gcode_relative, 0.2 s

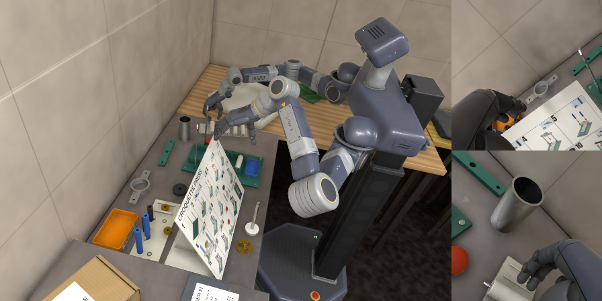R 614 -231 889, -18 -2 -98, 96 20 -18, 28, tips 15 25 124, 24 69 125, 6 68 126, -10 40 66, -22 39 59. L 437 228 1142, 0 0 -100, -100 0 0, 96, tips 15 12 123, 21 -106 124, 4 -106 125, -13 -107 122, -28 -104 102. Base. Camera 343 1035 1744, 12 -77 -63, -97 -23 10

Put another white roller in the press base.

T1 G91 G1 X8.9 Y-10.5 Z-15.6 A0.1 B-0.1 C0.4 S28.8
T2 G91 G1 X0.1 Y-0.3 Z0.0
